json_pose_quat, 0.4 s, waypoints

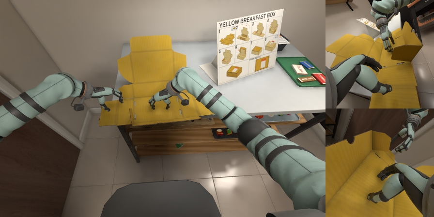R 496 -22 875, 1 1 -100, 11 99 1, 50, tips 13 8 104, 17 70 105, 3 71 105. L 484 176 926, -7 -20 -98, -59 80 -12, 50, tips 13 -8 105, 18 -71 106, 3 -71 105. Base. Camera 110 -4 1403, 58 -4 -81, -7 -100 1
{"right": {"position": [0.496, -0.022, 0.875], "rotation": [0.003, 0.054, 0.999, 0.003], "gripper": 0.050, "thumb": [0.013, 0.008, 0.104], "index": [0.017, 0.070, 0.105], "middle": [0.003, 0.071, 0.105]}, "left": {"position": [0.484, 0.176, 0.926], "rotation": [0.066, 0.306, -0.946, 0.083], "gripper": 0.050, "thumb": [0.013, -0.008, 0.105], "index": [0.018, -0.071, 0.106], "middle": [0.003, -0.071, 0.105]}, "base": [0.000, 0.000, 0.000]}

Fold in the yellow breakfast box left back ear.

{"right": {"position": [0.496, -0.023, 0.867], "rotation": [0.001, 0.054, 0.999, 0.001], "gripper": 0.051, "thumb": [0.011, 0.008, 0.104], "middle": [0.003, 0.073, 0.106]}, "left": {"position": [0.535, 0.207, 0.920], "rotation": [0.187, 0.478, -0.848, 0.131], "index": [0.018, -0.070, 0.106]}}
